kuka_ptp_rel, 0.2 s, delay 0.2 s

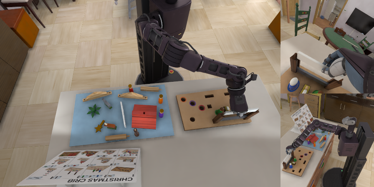R joints 107 9 -119 74 71 -58 105, 645 20 893, 13 21 -97, 92 -40 3, 3, tips 13 32 104, 21 46 105, 5 47 105, -8 36 47, -17 32 45. Torso joints 546. Base. Camera 707 -473 1597, -46 16 -87, 45 89 -7

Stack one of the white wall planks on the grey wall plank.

PTP_REL {A1 -0.24, A2 -0.05, A3 -0.05, A4 0.09, A5 -0.33, A6 0.04, A7 0.33}
GRIP(0.0)
